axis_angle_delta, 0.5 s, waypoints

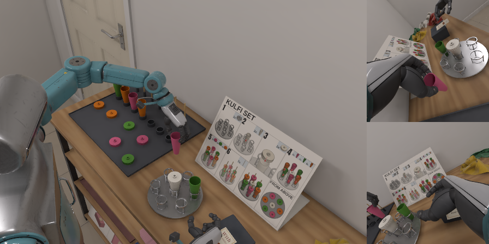R 517 -87 143, 10 93 -34, 99 -11 0, 29, tips 15 16 124, 15 77 125, 6 43 74. L 540 267 156, 0 1 -100, -57 82 0, 35, tips 15 -22 124, 21 -72 125, 4 -71 125. Base. Camera 275 -646 1083, 23 71 -67, 95 -30 1

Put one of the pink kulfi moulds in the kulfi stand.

right position: 0.0 0.0 0.0; gripper: 3.0; thumb: 0.1 0.1 0.0; index: 0.0 0.0 0.0; middle: 0.0 0.0 0.0
left position: 1.0 -11.4 -0.2; rotation: -0.67 0.21 0.71 0.7; gripper: 2.0; thumb: 0.1 -1.4 -0.3; index: -0.1 0.9 -0.2; middle: 0.0 0.6 -0.2
